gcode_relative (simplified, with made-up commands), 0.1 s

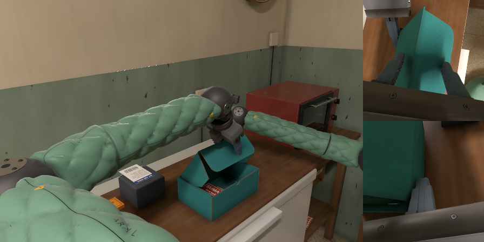R 777 -382 83, -3 77 -64, 100 5 0, 0. L 670 -304 210, 12 -55 -82, -97 12 -22, 66. Base. Camera 230 390 594, 64 -69 -35, -74 -67 -3

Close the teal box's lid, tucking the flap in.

T2 G91 G1 X-2.0 Y0.1 Z-8.2 A-0.2 B-3.0 C0.0 S59.0
